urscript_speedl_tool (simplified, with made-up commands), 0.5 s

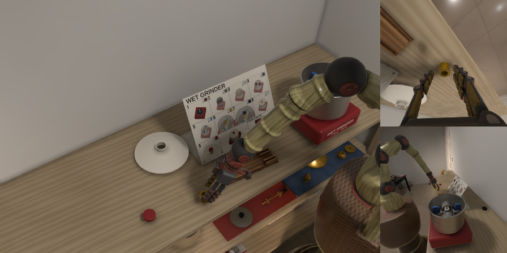R 63 1303 897, -39 92 4, -9 0 -100, 56. Base. Camera 1360, 0 73 69, 100 1 0

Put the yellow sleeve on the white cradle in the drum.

speedl(in_tool([0.001, 0.001, 0.048, -0.01, 0.00, -0.01]), a=5)
rq_move(223)
set_base([0.000, 0.000, 0.000])
